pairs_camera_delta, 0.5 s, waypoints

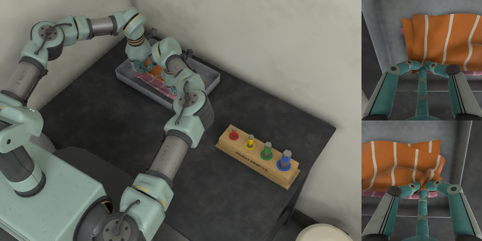R -3 -113 1452, 17 40 90, 40 81 -43, 6, tips 0 -12 147, 15 10 142, -1 3 146. L -139 -193 1516, 9 54 84, 99 6 -14, 5, tips 0 16 145, 12 -5 144, -3 1 144. Base. Camera 1153, -5 -58 -81

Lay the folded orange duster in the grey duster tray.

R: position x=-3 y=+8 z=+2 rotation rx=-1.3 ry=-0.7 rz=+0.3 grip=+24 thumb thumb_x=+0 thumb_y=-12 thumb_z=+0 index index_x=+5 index_y=+2 index_z=+4 middle middle_x=-21 middle_y=+9 middle_z=+0 | L: position x=-4 y=+7 z=+2 rotation rx=-1.2 ry=-1.0 rz=+0.9 grip=+25 thumb thumb_x=+0 thumb_y=+8 thumb_z=+2 index index_x=+8 index_y=-7 index_z=+3 middle middle_x=-18 middle_y=-13 middle_z=+3 | base forward=+0 left=+0 turn_left=+0.0
